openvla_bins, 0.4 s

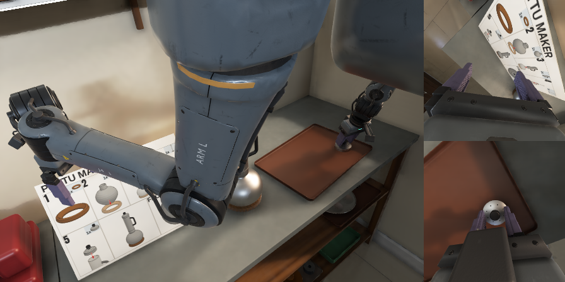R 553 -2 1061, 1 58 81, 95 -25 17, 42. L -309 101 605, 10 79 60, 25 -60 76, 94. Base. Camera 712, -12 -81 -57

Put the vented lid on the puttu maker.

128 129 128 128 128 128 25 128 128 128 128 128 128 255 128 128 128
